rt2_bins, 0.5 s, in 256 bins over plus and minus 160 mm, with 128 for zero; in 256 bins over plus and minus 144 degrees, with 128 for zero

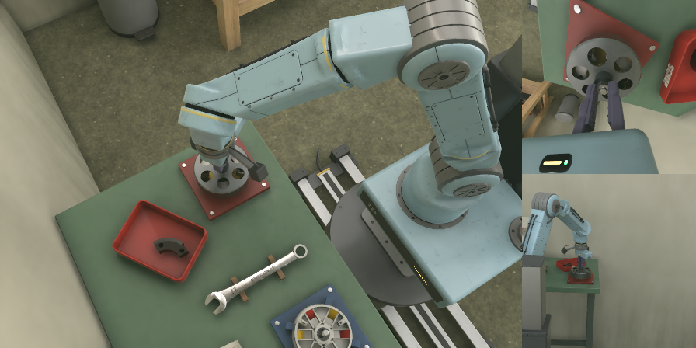R 472 -232 904, 1 0 -100, 81 59 0, 16. Camera 590 115 1692, -20 -34 -92, -86 51 1

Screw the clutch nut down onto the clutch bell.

0 128 121 127 129 128 75 255
